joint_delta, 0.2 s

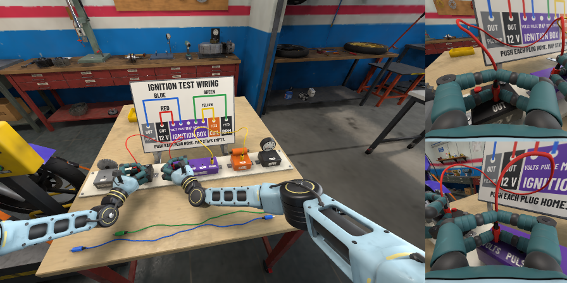R joints 59 10 -100 68 127 41 37, 623 93 84, 86 51 -3, 51 -86 -1, 0, tips 19 -4 107, 19 7 108, -19 11 108, -19 -11 108. L joints 74 50 -123 89 -65 -49 -120, 623 214 85, 94 -34 -3, -34 -94 -5, 0, tips 19 5 107, 19 -6 107, -19 -12 108, -19 11 108. Torso joints 726. Base. Camera 132 -13 595, 75 -11 -65, -15 -99 0

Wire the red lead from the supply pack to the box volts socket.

R502506503511507500491500t500507495i500489490m500487490r500512490 L503504502508504503495500t500493494i500511491m500513490r500488491 T499 B500500500
